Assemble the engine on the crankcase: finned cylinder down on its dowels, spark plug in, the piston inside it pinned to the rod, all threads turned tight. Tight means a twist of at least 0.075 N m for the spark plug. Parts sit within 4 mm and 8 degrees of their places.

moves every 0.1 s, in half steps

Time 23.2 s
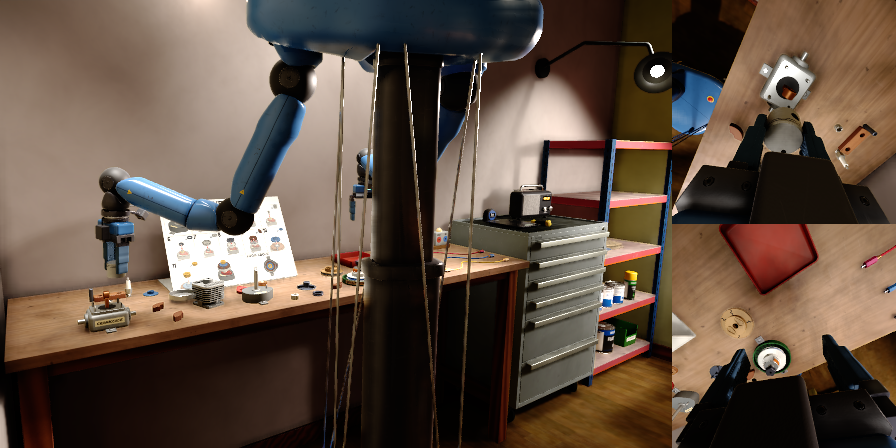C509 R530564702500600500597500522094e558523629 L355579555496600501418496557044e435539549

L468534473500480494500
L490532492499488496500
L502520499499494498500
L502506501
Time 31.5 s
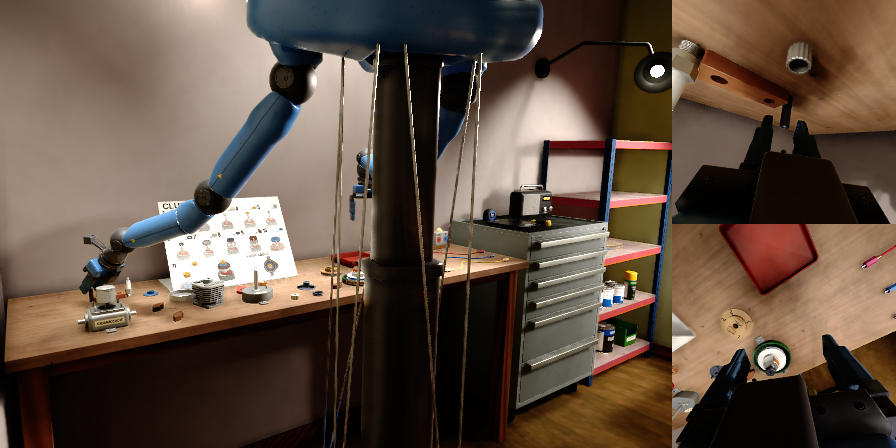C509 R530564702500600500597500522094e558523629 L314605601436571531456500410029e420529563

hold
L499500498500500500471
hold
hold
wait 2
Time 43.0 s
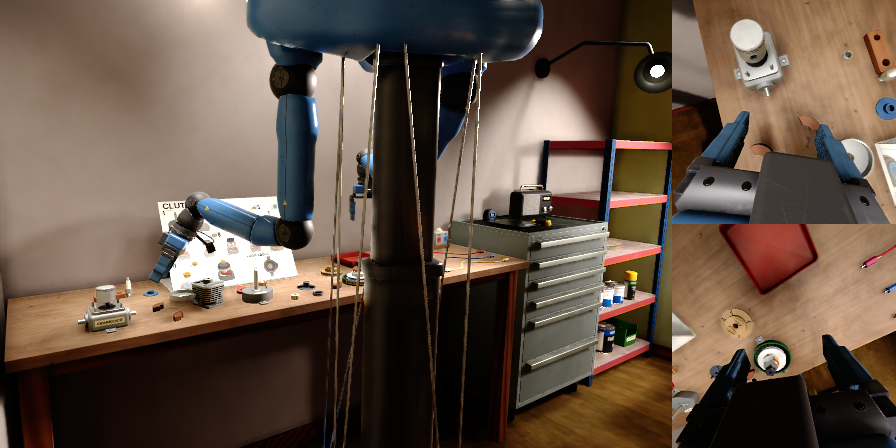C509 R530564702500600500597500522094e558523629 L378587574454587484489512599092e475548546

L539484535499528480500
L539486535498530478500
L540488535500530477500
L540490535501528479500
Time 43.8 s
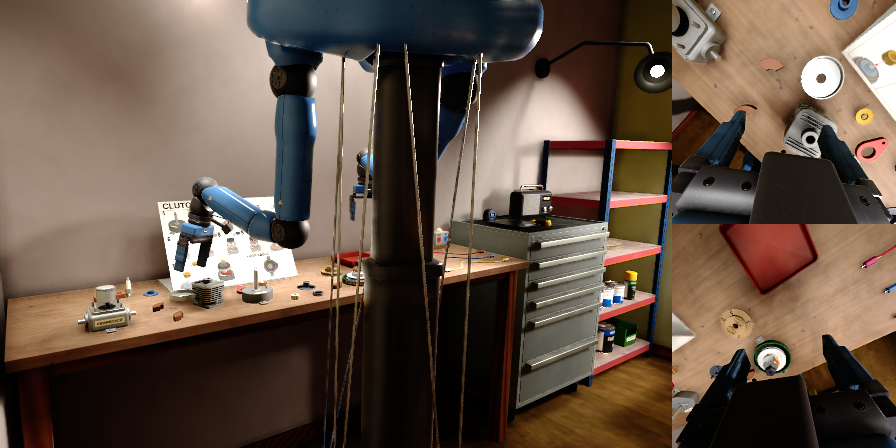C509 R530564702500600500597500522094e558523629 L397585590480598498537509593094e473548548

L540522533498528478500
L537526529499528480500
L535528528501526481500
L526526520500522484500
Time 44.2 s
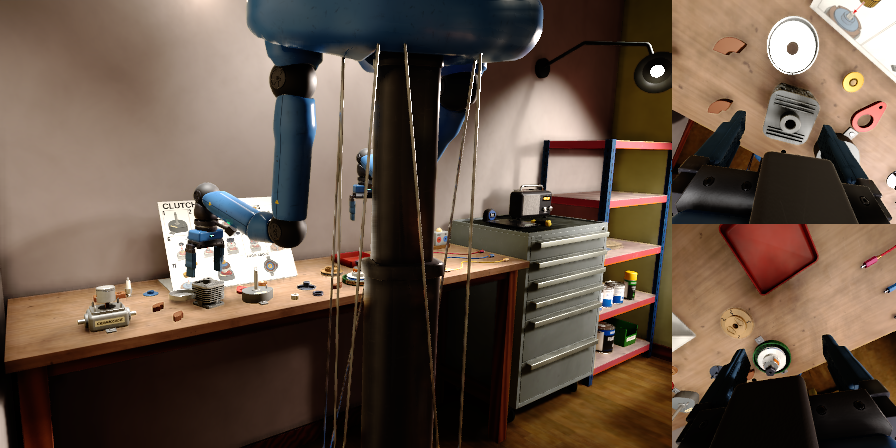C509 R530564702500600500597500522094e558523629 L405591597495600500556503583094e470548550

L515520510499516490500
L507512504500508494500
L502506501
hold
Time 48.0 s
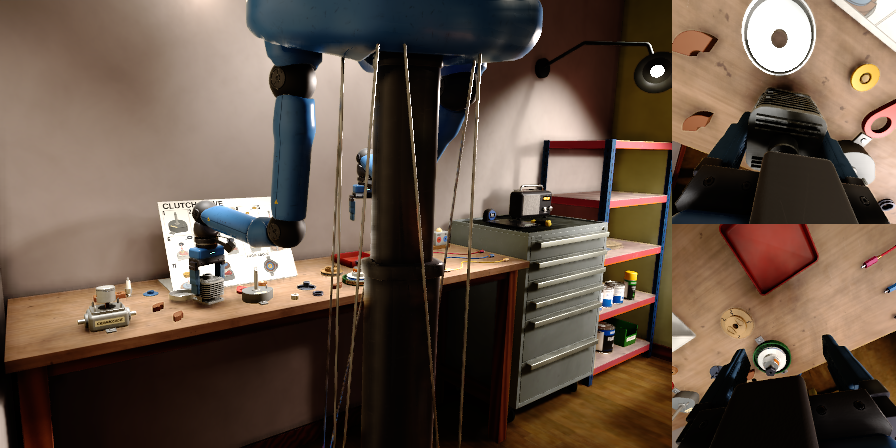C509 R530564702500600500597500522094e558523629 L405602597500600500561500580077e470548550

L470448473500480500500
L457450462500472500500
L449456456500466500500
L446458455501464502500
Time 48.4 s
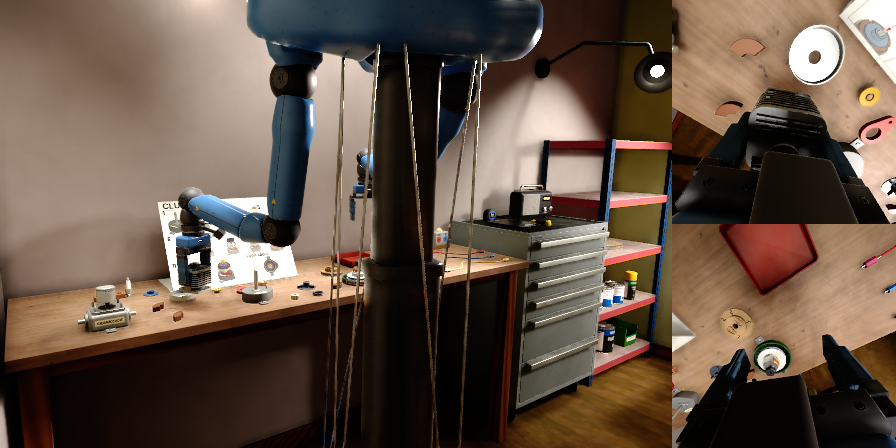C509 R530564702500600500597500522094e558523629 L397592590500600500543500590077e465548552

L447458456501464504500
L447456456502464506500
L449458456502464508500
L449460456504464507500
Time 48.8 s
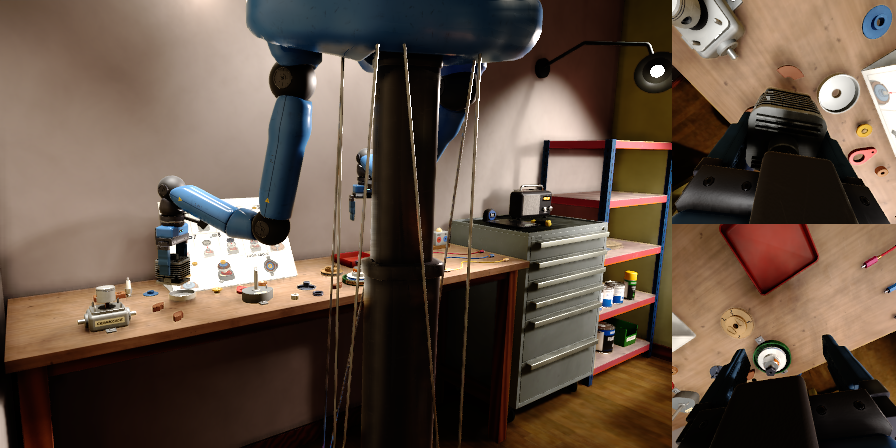C509 R530564702500600500597500522094e558523629 L384584580496600501516499599077e459547552

L446460455504464505500
L446462455501464504500
L446468453501464502500
L444472453501464502500
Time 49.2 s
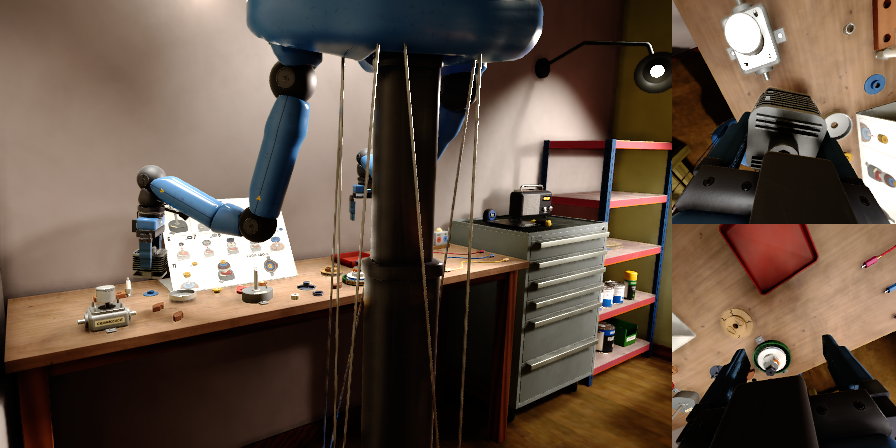C509 R530564702500600500597500522094e558523629 L374577571493600502491498600077e450545552

L444476453502464499500
L445486451502464499500
L445496451499466498500
L448506454500468494500
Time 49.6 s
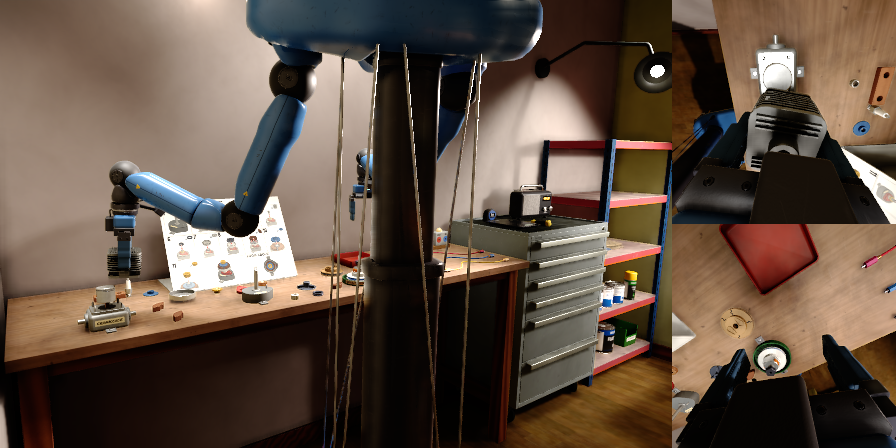C509 R530564702500600500597500522094e558523629 L359574559494600501461497592077e439541550

L455512458500470492500
L471510471500478492500
L483506484499486496500
L494502493500492500500
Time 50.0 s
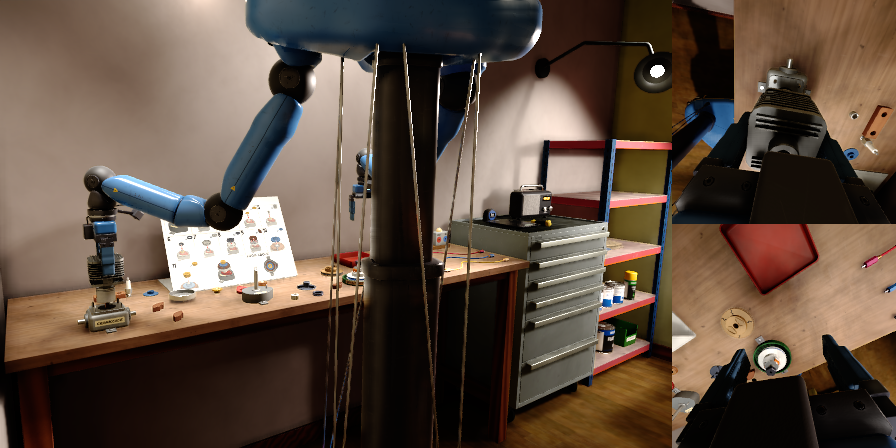C509 R530564702500600500597500523094e558523629 L352578552500600500445500584077e430537548

L499498498
L502496499500500500500
hold
hold
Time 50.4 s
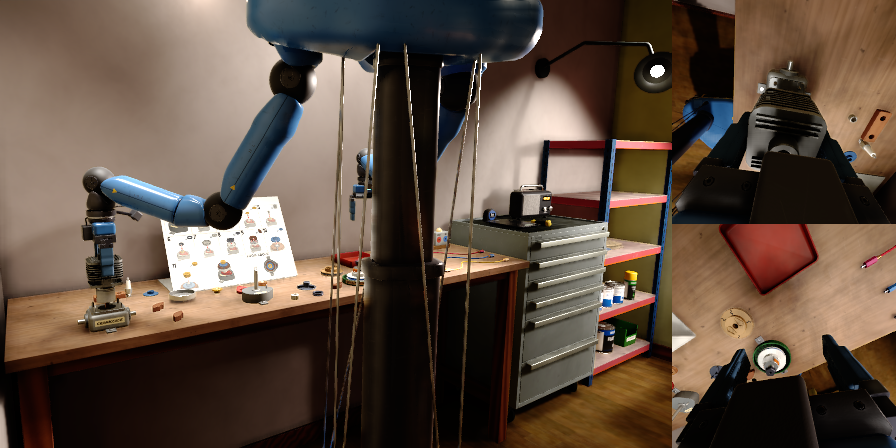C509 R530564702500600500597500522094e558523629 L352578552500600500444500583077e430536548

L500502500
L500508500
L502510499
L502510499
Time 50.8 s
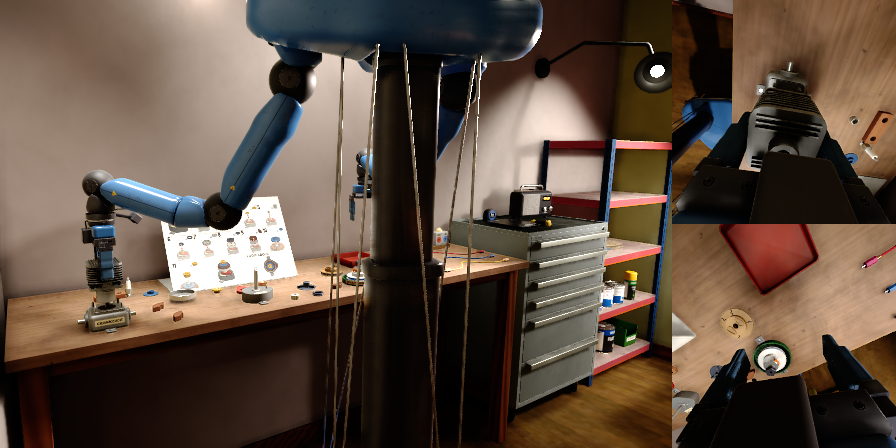C509 R530564702500600500597500522094e558523629 L351580552500600500444500583077e430537548

L504510499
L504512499
L504520499
L502528499
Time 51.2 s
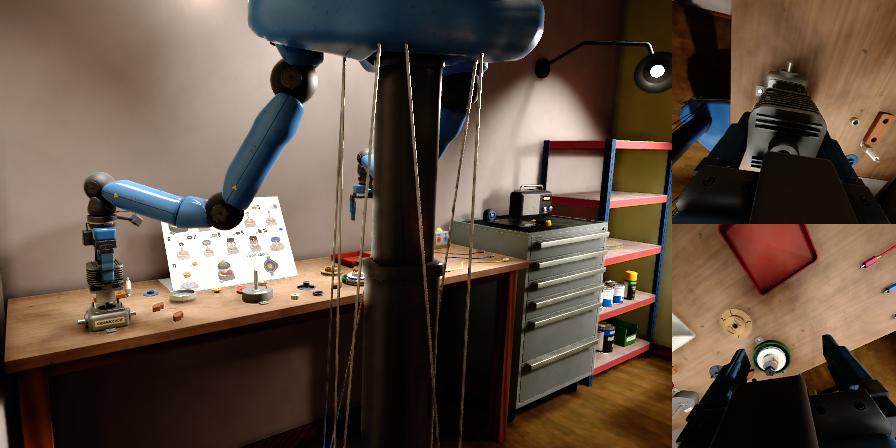C509 R531564702500600500597500522094e558523629 L351582552499600501444499583077e431537548

L501534498
L503536497
L503536497
L504534499
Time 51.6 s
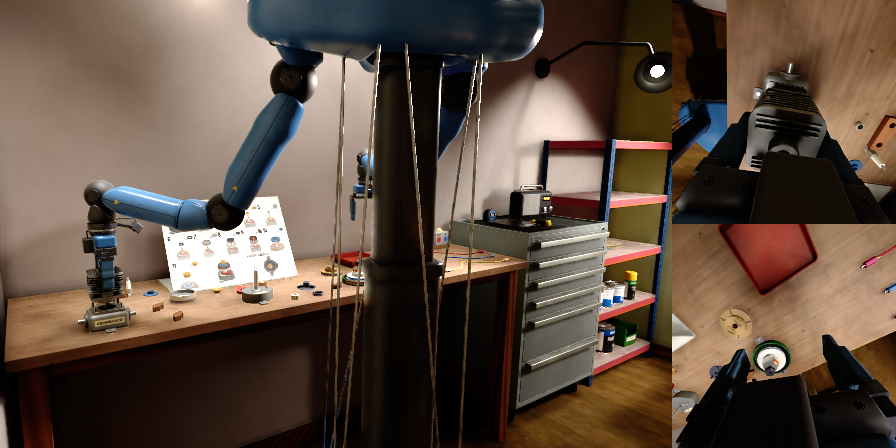C509 R531564702500600500597500522094e558523629 L351586552499600500444499583077e431537548

L504532499
L502532499
L502532499
L502532499
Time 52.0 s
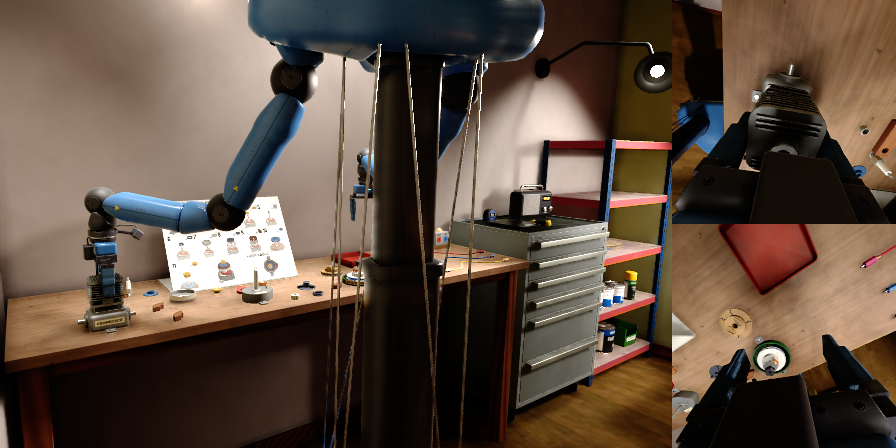C509 R531564702500600500597500523094e558523629 L352591552499600500444499583077e431537548

L502530499
L502528499
L502522499
hold
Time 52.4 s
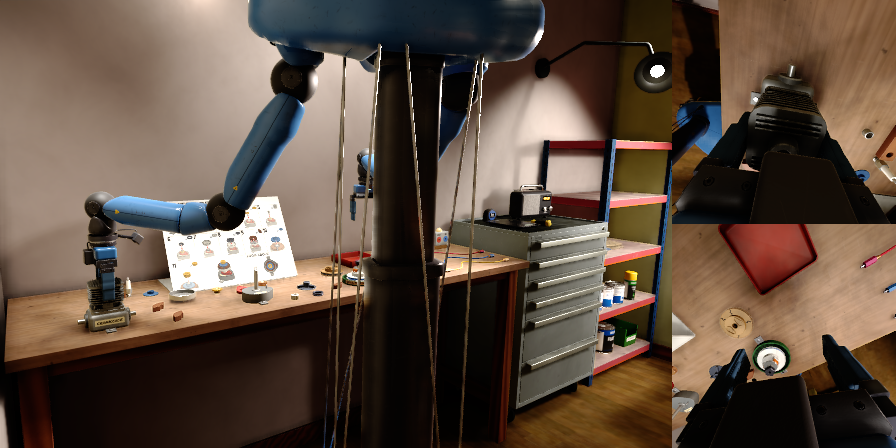C509 R531564702500600500597500522094e558523629 L351594551499600500444500583077e431537548

hold
hold
L502508499
L504500499499500498517
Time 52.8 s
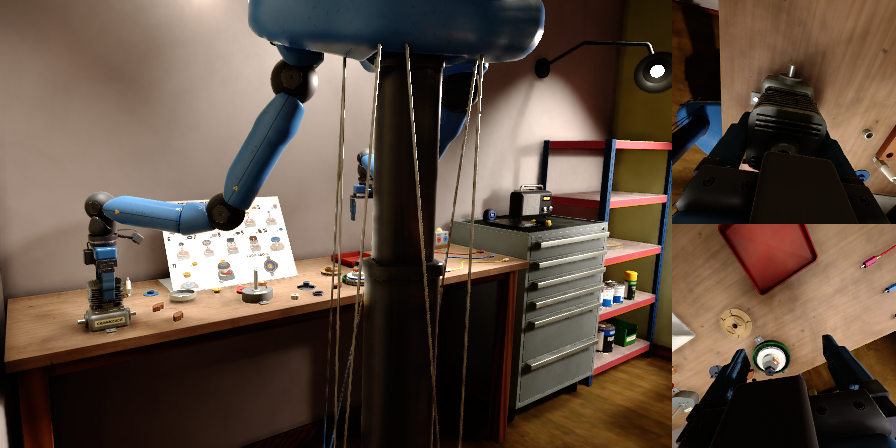C509 R531564702500600500597500522094e558524629 L351594552499600500444500583077e431537548

L502498499
L502498499
hold
L502494499
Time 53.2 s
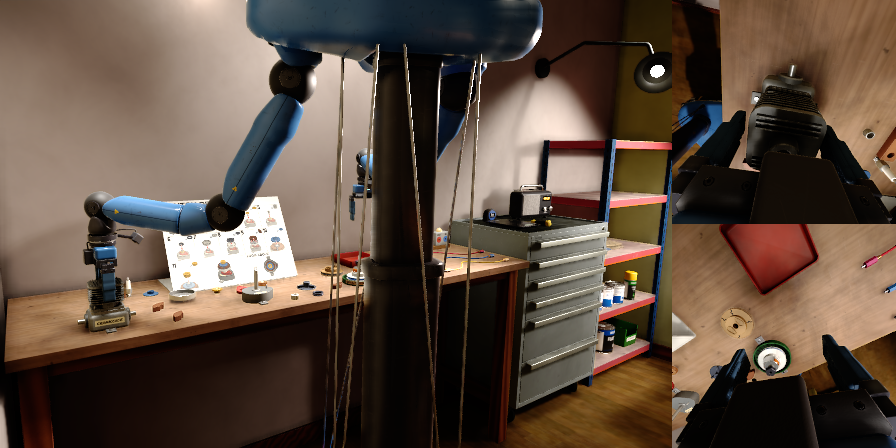C509 R530564702500600500597500523094e558523629 L352594551500600500444501583094e431537548

L500478500
L500462500
L500448500
L500440500501502502460
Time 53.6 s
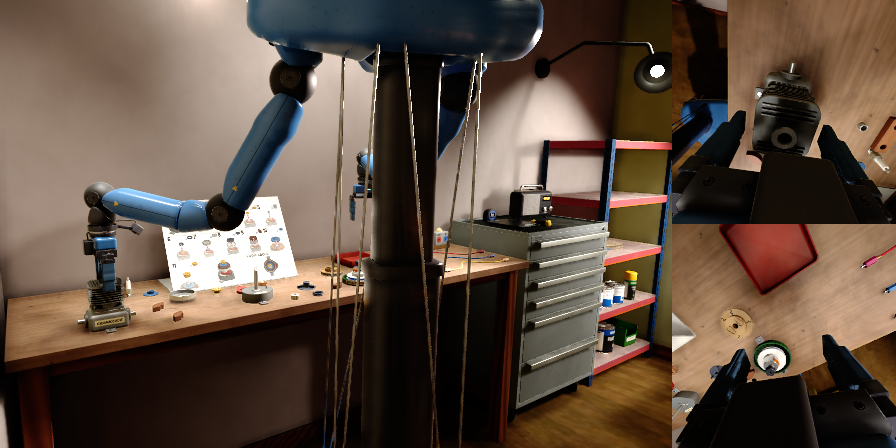C509 R530564702500600500597500522094e558523629 L352586551500600500444500583094e431537548

L500434500501512504460
L499434502502522506460
L494450516500530506500
L492472533500534508460
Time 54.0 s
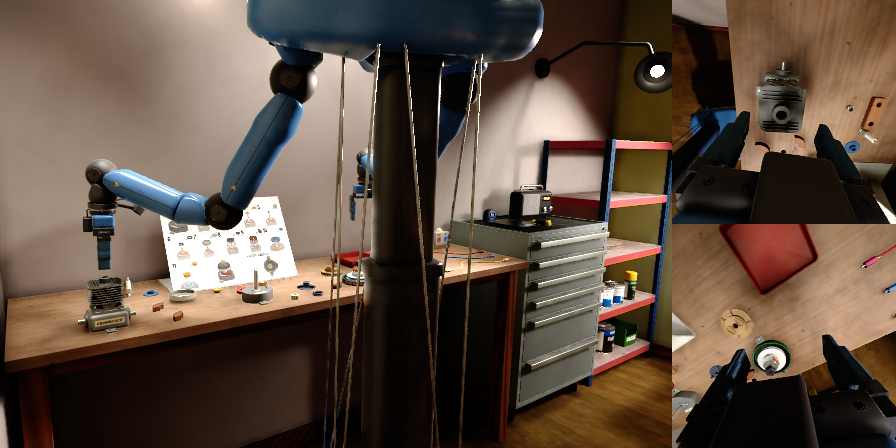C509 R530564702500600500597500522094e558523629 L351573552496600501455498589084e430537549

L489496551500536508465
L486516564500536508500
L484526571501536510500
L486530572501536510500
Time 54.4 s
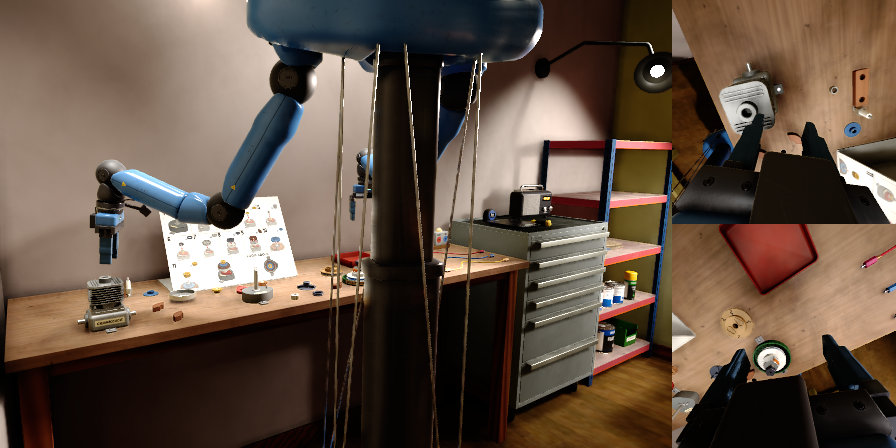C509 R530564702500600500597500522094e558523629 L348574566489599503485496599043e431537553

L486530572501534510500
L485530573501534510500
L485530573501536510500
L486530572503536510500
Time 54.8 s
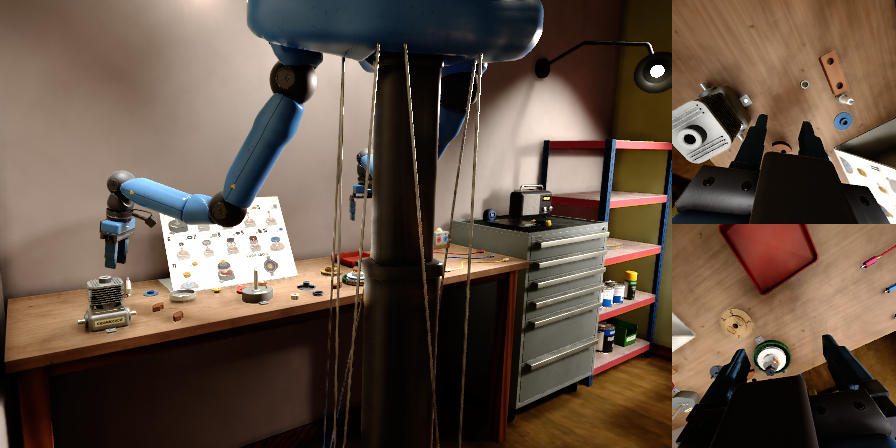C509 R530564702500600500597500522094e558523629 L345581583483598507513496599042e431536558

L486530572503536510500
L485530573501536510500
L485528575501534510500
L487530574501534510500
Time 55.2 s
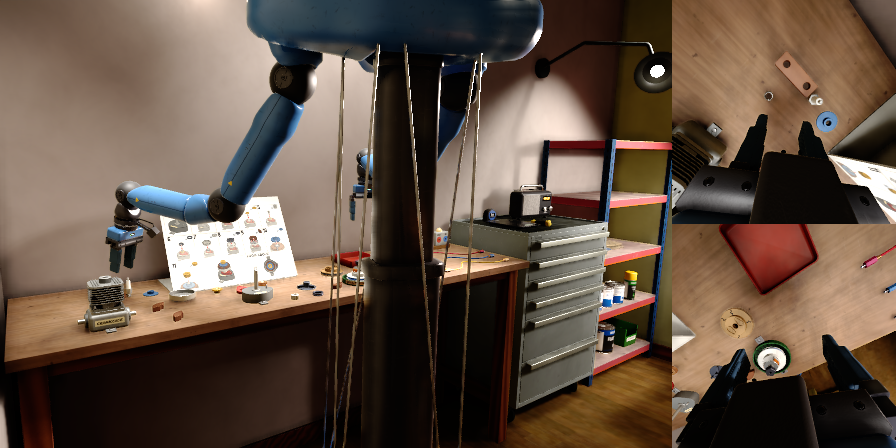C509 R530564702500600500597500522094e558523629 L341588599479597512540497592042e429534564

L486530570501534510500
L488528563502532508500
L493522543502524506500
L498518521501514504500
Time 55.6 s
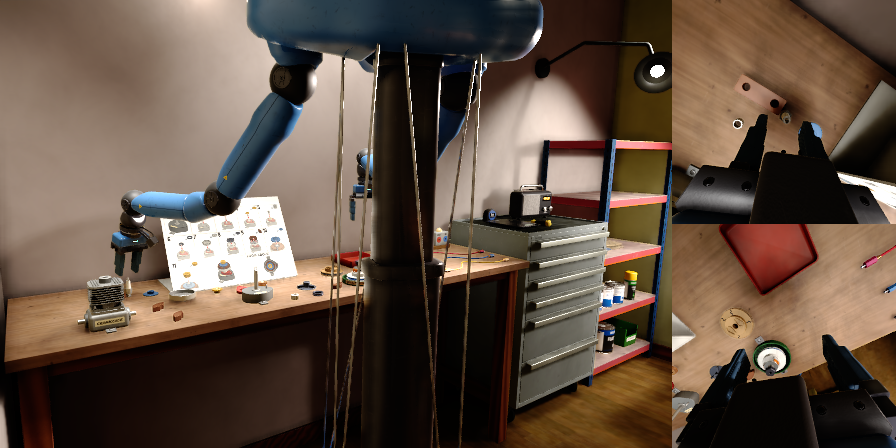C509 R530564702500600500597500522094e558523629 L339595613477596518560499580042e425530569

L498512509501508504500
hold
hold
hold
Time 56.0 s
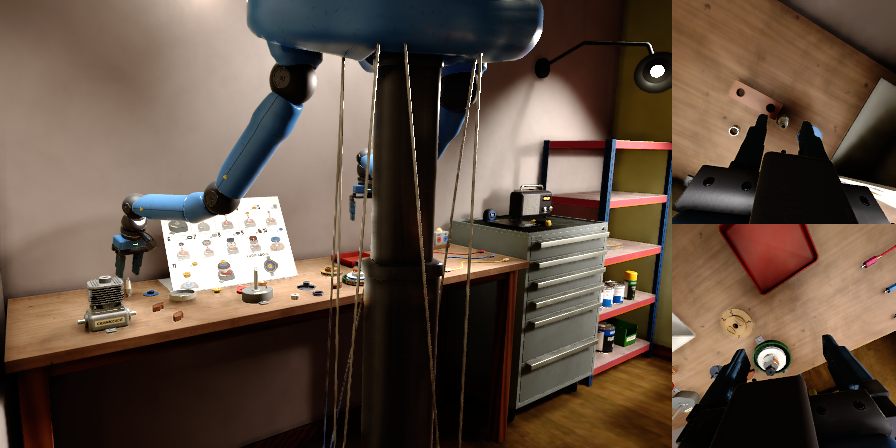C509 R530564702500600500597500522094e558523629 L338596614476595519563500578042e425530570

hold
L500518500500498500492
L500538500500496500500
L500542500500496500500
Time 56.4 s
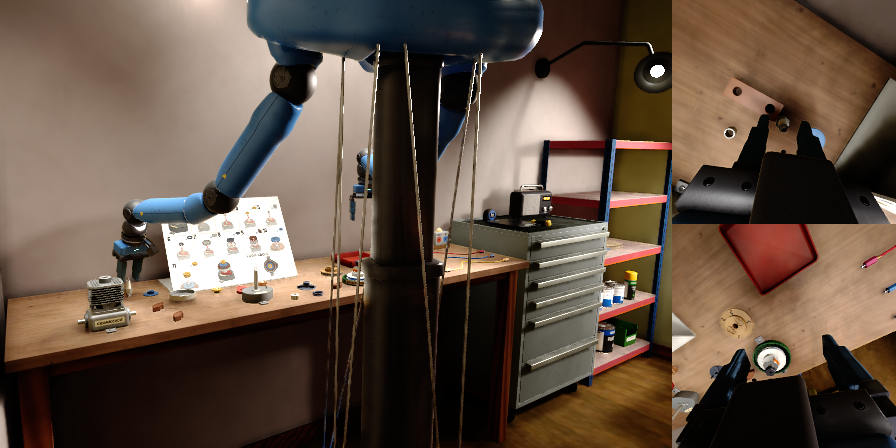C509 R530564702500600500597500522094e558523629 L338601614476595519562500579038e424529570

L500538500500496500500
L502534499
L502528499
L500514500
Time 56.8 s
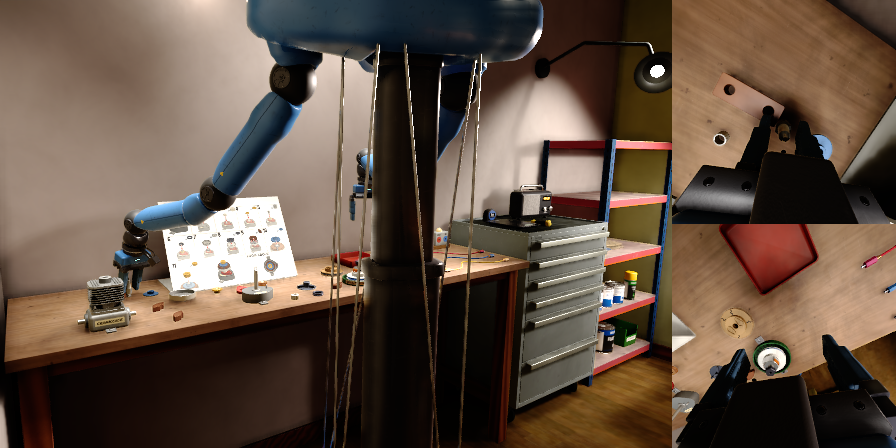C509 R530564702500600500597500522094e558523629 L338609614475595518560500580034e422527571

hold
L500500500
L500500500500500500466
hold
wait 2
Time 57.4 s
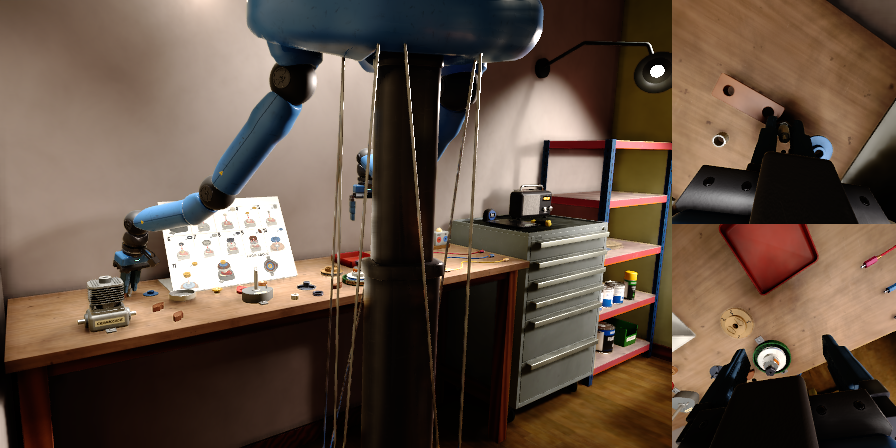C509 R530564702500600500597500522094e558523629 L338609614475595518560500580020e421527571

hold
L501500498
hold
hold
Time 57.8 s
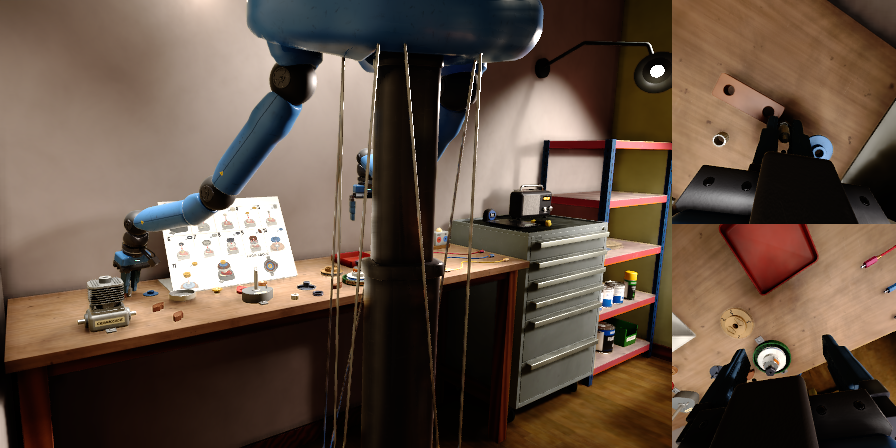C509 R530564702500600500597500522094e558523629 L338609614475595519560500580017e422527571

hold
L500500500
hold
L500490500
L500472500
L502458491
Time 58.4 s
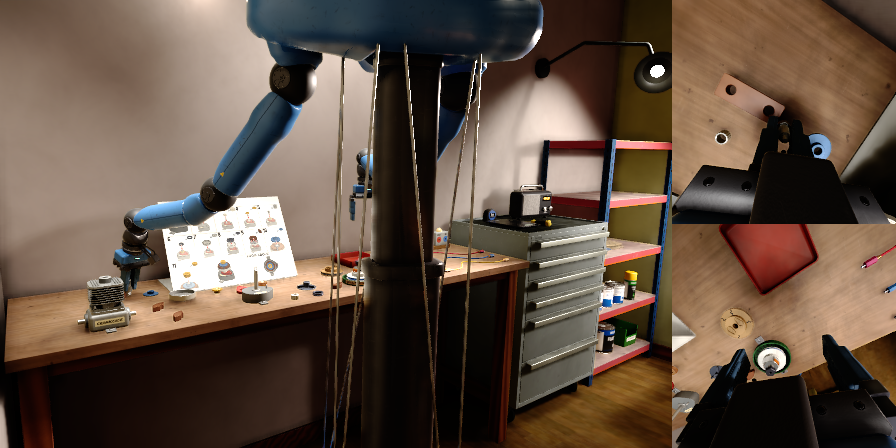C509 R530564702500600500597500522094e558523629 L338607614475595518560500580017e423528571

L506450476
L509446456
L513440441
L514438430
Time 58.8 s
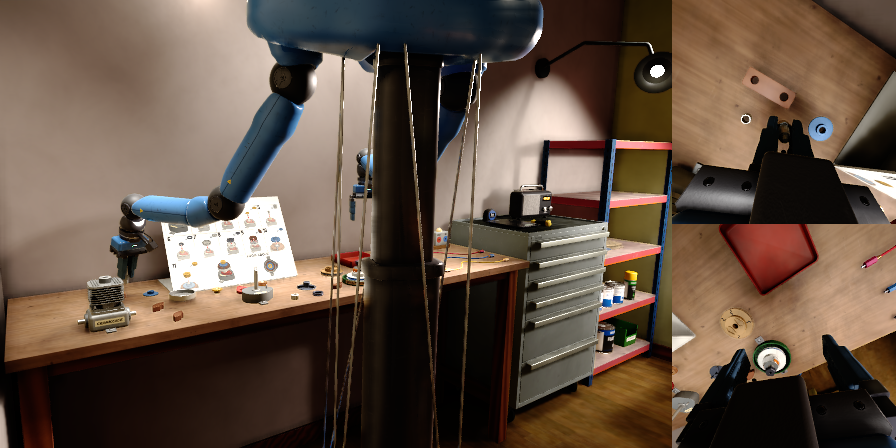C509 R530564702500600500597500522094e558523629 L340594605475595519560500580017e429534565

L515440425
L514444424
L514448422
L515454417
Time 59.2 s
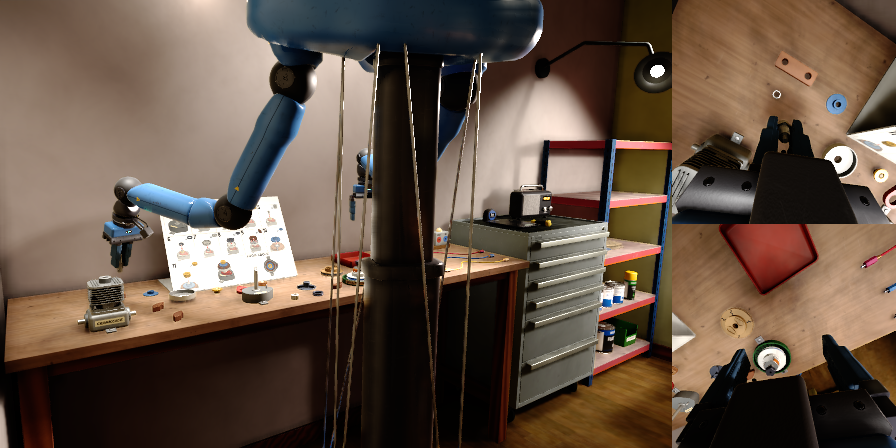C509 R530564702500600500597500522094e558523629 L344581588475595519560500580017e435538557

L518462412
L519472410
L518482408
L517490408
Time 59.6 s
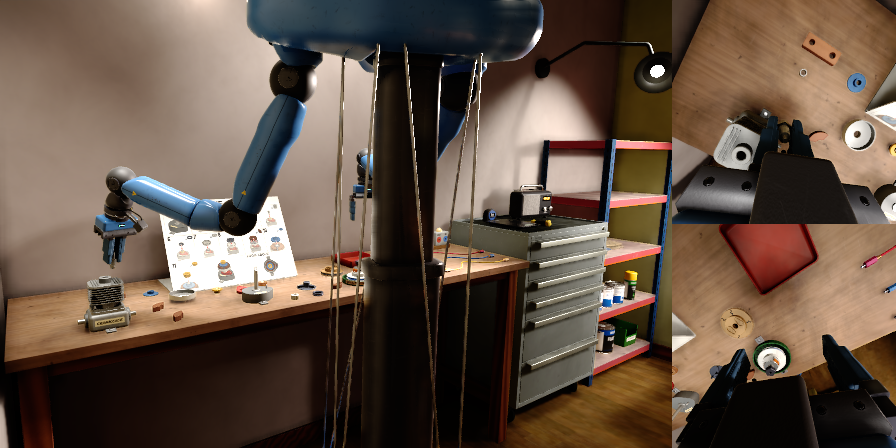C509 R530564702500600500597500522094e558523629 L348575568475595519560500580017e439541550

L516494413
L514500430
L510504454
L504502476
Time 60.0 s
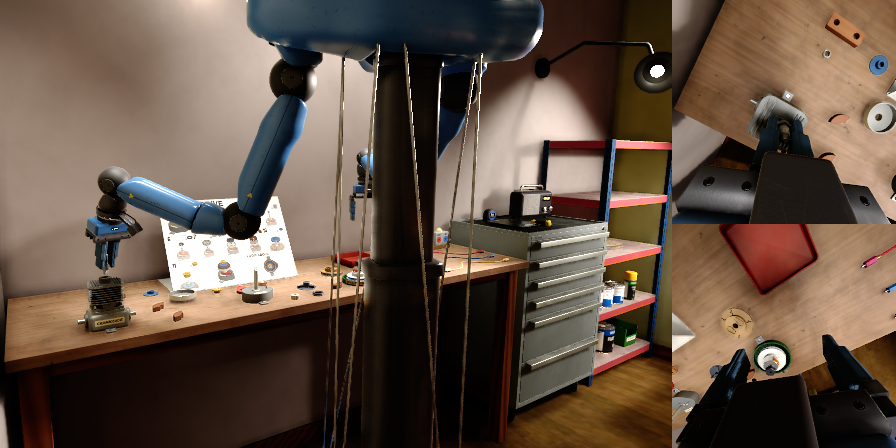C509 R530564702500600500597500522094e558523629 L351575554475595519560500580017e442542545

L501502489
hold
hold
hold
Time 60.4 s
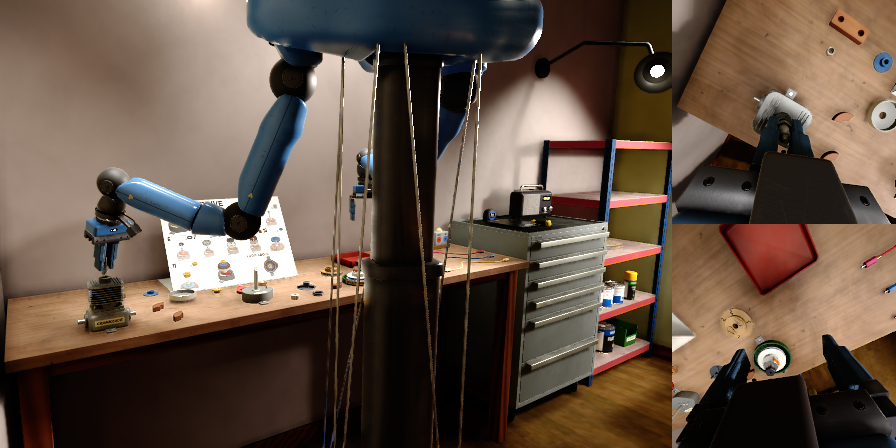C509 R530564702500600500597500522094e558523629 L351575552475595518560500580017e442542545

L500504500
L500510500
L500514500
L500512500
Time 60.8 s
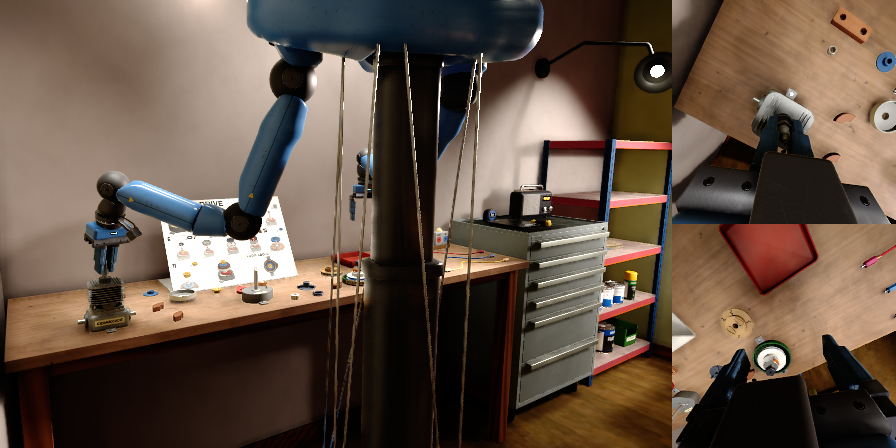C509 R530564702500600500597500522094e558523629 L351577552475595519560500580017e443542545

L502506499
L502502499
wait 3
L500502500500500500513
hold
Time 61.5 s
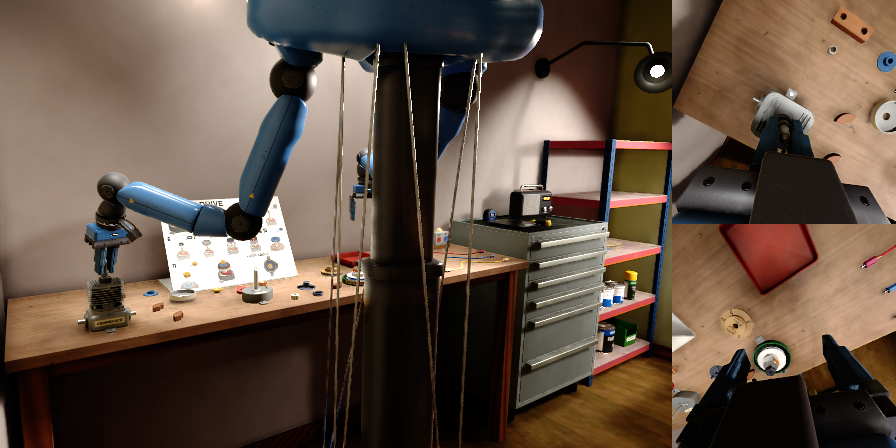C509 R530564702500600500597500522094e558523629 L351578552475595519560500580017e443542545

hold
hold
hold
hold
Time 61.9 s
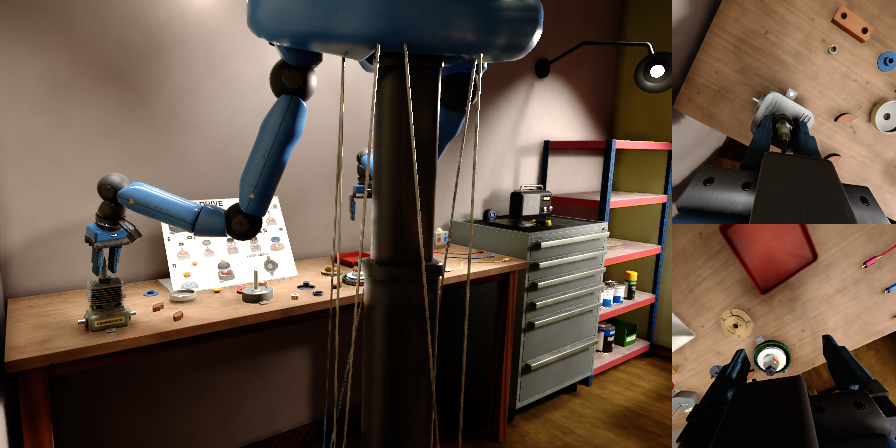C509 R530564702500600500597500522094e558523629 L351578552475595519560500580030e443543545

hold
L502498499496500495500
L502500499493500489500
L500502500490500486500
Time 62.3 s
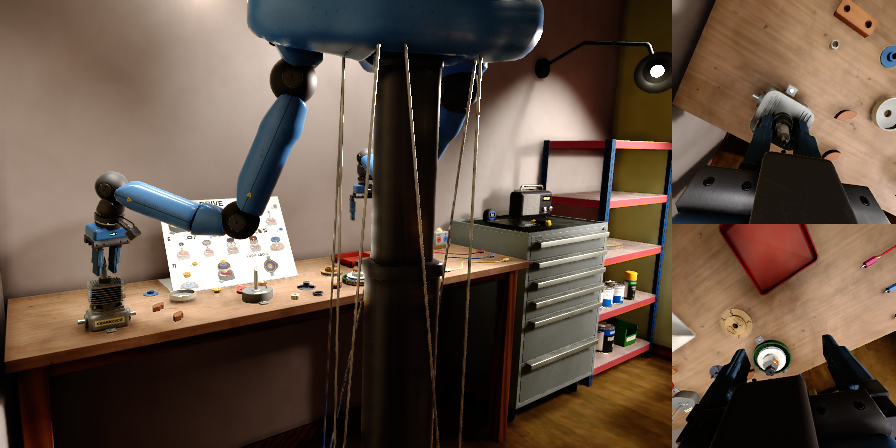C509 R530564702500600500597500522094e558523629 L351578552480597515560500580030e441542545

L499502498485500481500
L502502499484500478500
L500500500484500478500
L501500498487500483500
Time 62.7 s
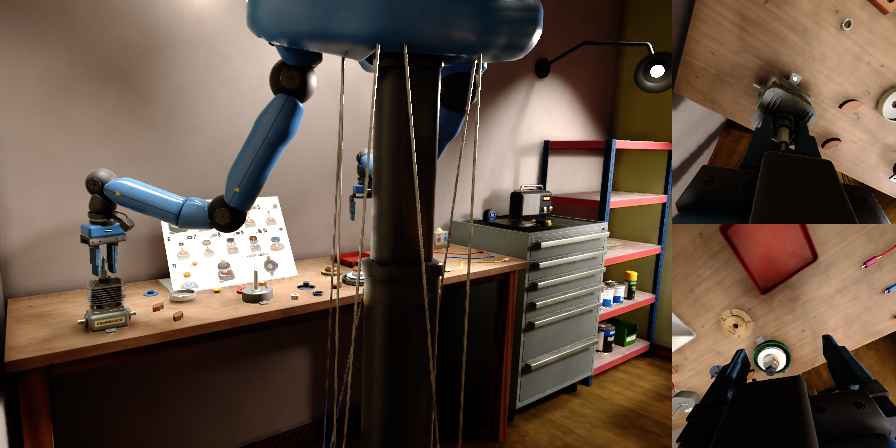C509 R530564702500600500597500522094e558523629 L351579552494600504560500580030e433538547

L502500499491498488500
L502500499496466493500
L500498500499424498500
L500500500500404500500
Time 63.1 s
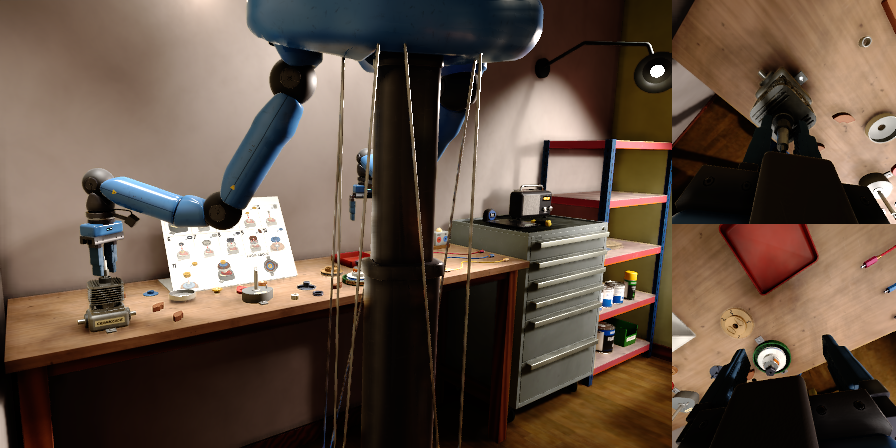C509 R530564702500600500597500522094e558523629 L352579552500600500535500594030e430536548

L500500500500400500500
L500500500500398500500
L500500500500398500500
L500500500500398500500
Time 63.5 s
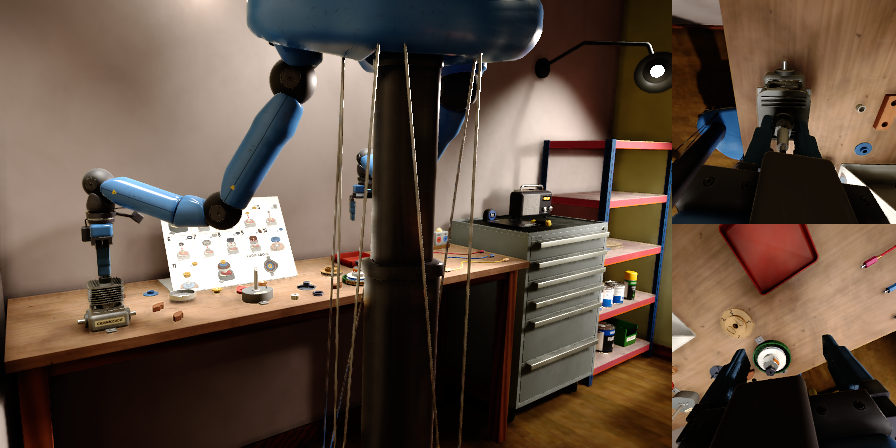C509 R530564702500600500597500522094e558523629 L351579552500600500450500587030e430536548

L499498498500398500500
L499498498500400500500
L502500499500400500500
L502500499500398500500
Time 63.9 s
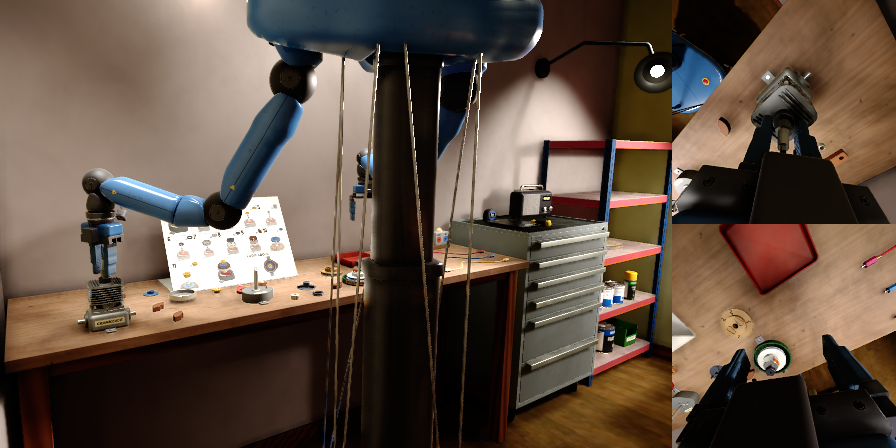C509 R530564702500600500597500522094e558523629 L352579551500600500407500536030e430536548

L500500500500398500500
L500498500500400500500
L500498500500400500500
L500500500501398502500
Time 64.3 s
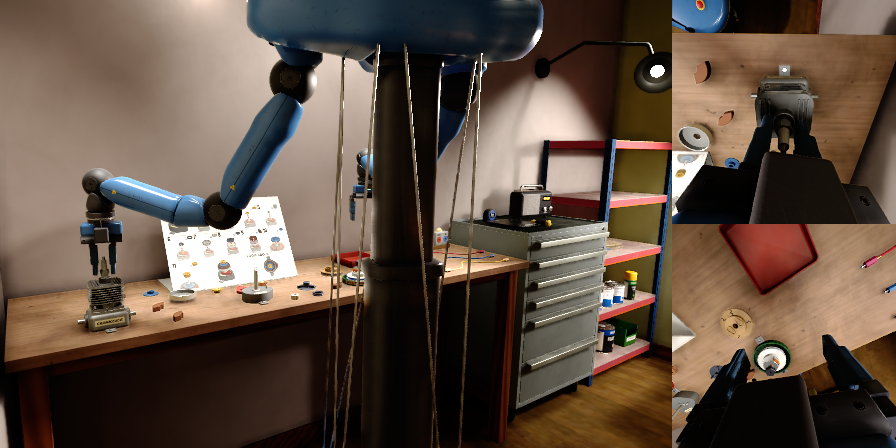C509 R530564702500600500597500522094e558523629 L351579552500600500413500451030e430536548

L500500500500400500500
L502500499500434500500
L500500500500474500500
L500500500
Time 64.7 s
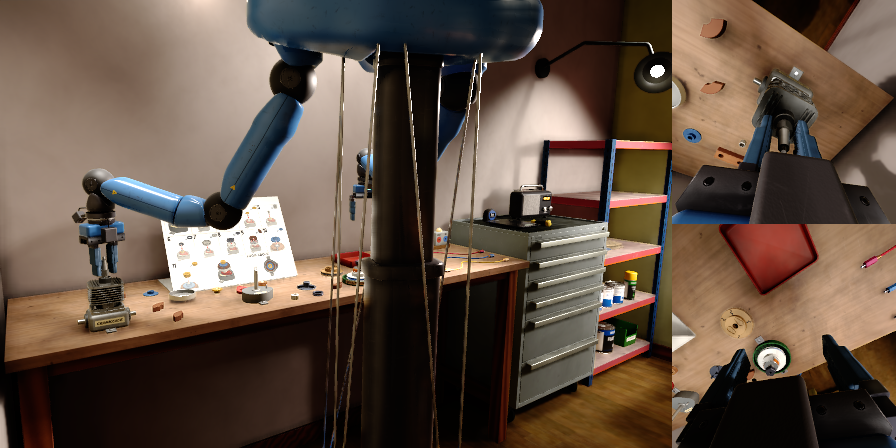C509 R530564702500600500597500522094e558523629 L352579552500600500439500421030e430536548

L500498500500500500470
hold
hold
hold
hold
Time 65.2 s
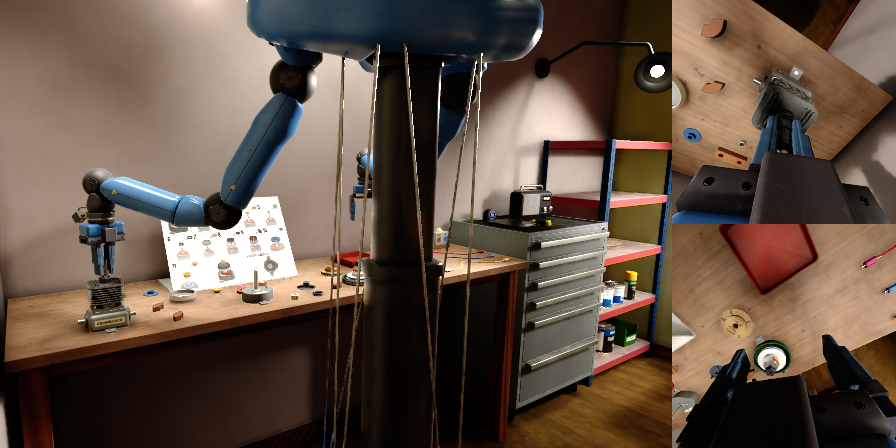C509 R530564702500600500597500522094e558523629 L352579552500600500439500421018e430536548

hold
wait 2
L500500500500544500500
L500500500500588500500
L500500500500600500500
